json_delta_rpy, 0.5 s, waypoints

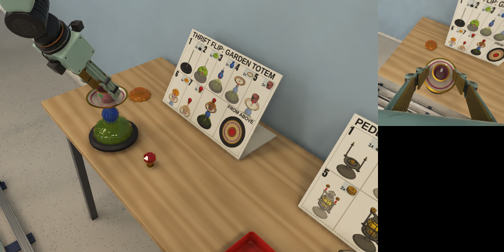R 796 374 211, 49 -13 -86, -25 -97 0, 82. Base. Camera 41 -187 807, 72 26 -64, 35 -94 1

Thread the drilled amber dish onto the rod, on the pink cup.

{"arm": {"position": {"x": 60.5, "y": 10.9, "z": 34.3}, "rotation": {"roll": 0.0, "pitch": -0.4, "yaw": 1.4}}}
